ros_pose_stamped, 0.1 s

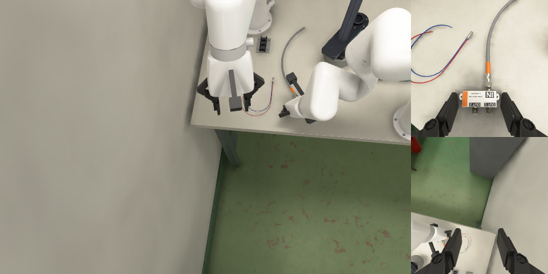R 476 2 406, 32 19 -93, 76 -63 13, 60. L 242 16 28, -19 -46 -87, -93 38 0, 70. Camera 700 358 1247, -13 -38 -92, -68 71 -19
right_pose: {position: {x: 0.4756, y: 0.0024, z: 0.4060}, orientation: {x: -0.884, y: -0.427, z: -0.189, w: 0.017}}
right_gripper: {position: 0.0596}
left_pose: {position: {x: 0.2417, y: 0.0164, z: 0.0279}, orientation: {x: 0.540, y: -0.800, z: 0.143, w: 0.217}}
left_gripper: {position: 0.0698}

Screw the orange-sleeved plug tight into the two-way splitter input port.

right_pose: {position: {x: 0.4755, y: 0.0025, z: 0.4061}, orientation: {x: -0.884, y: -0.428, z: -0.189, w: 0.017}}
left_pose: {position: {x: 0.2415, y: 0.0165, z: 0.0278}, orientation: {x: 0.541, y: -0.800, z: 0.143, w: 0.216}}
left_gripper: {position: 0.0298}
